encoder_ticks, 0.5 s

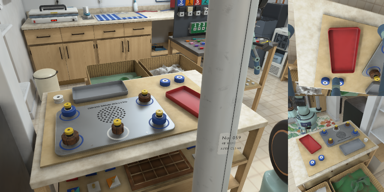R joints 5 2 108 1 60 -96, 398 -37 217, 0 0 -100, 0 100 0, 142, tips 0 -82 147, 71 41 147, -71 41 147. Torso joints 225. Base. Camera -291 318 524, 86 -3 -50, -4 -100 0
2109,2070,3276,2060,2735,958,142,0,-82,147,71,41,147,-71,41,147,225,0,0,2048

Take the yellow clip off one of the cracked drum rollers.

2109,2073,3273,2060,2735,958,142,0,-82,147,71,41,147,-71,41,147,225,11,2,2048
